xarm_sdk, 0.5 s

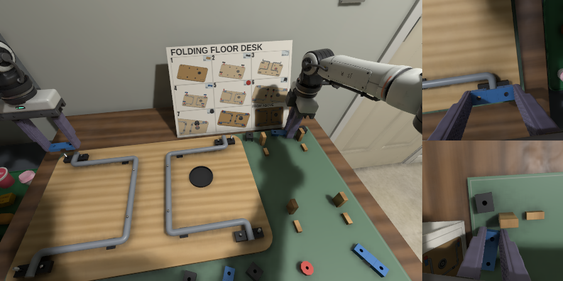R 607 -358 28, 0 0 -100, -98 20 0, 21. L 580 356 107, 0 0 -100, 0 100 0, 67. Base. Camera 148 -11 538, 66 -10 -74, -14 -99 0
right.set_servo_cartesian([606.5, -358.1, 27.6, 179.9, 0.2, -101.5])
right.set_gripper_position(141)
left.set_servo_cartesian([579.6, 356.1, 106.6, 179.7, -0.1, 180.0])
left.set_gripper_position(444)
base.move(0.0, 0.0, 0.0)

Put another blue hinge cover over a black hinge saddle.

right.set_servo_cartesian([602.9, -306.0, 83.7, 180.0, 0.2, -98.4])
right.set_gripper_position(88)
left.set_servo_cartesian([579.5, 356.2, 106.8, 179.8, -0.1, 180.0])
left.set_gripper_position(391)
base.move(-0.2, 0.0, 0.0)
